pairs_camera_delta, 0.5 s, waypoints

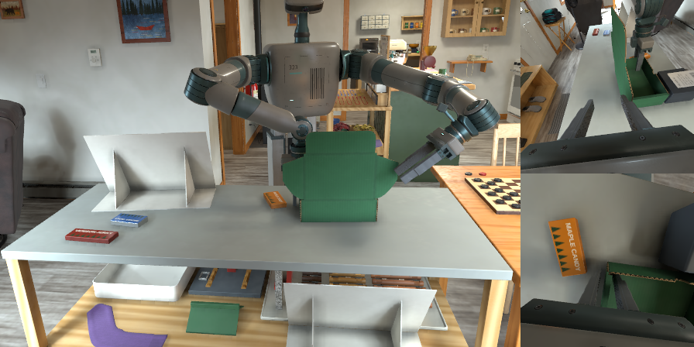R 140 97 1450, 4 95 32, 100 -1 -7, 30. L 409 2 1210, -74 62 26, 7 -32 94, 64. Base. Camera 1401, -4 -95 -32

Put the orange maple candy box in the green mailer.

R: position x=-2 y=-36 z=-23 rotation rx=-0.1 ry=+0.1 rz=-0.5 grip=-1 | L: position x=+1 y=+0 z=+0 | base forward=+0 left=+0 turn_left=+0.0
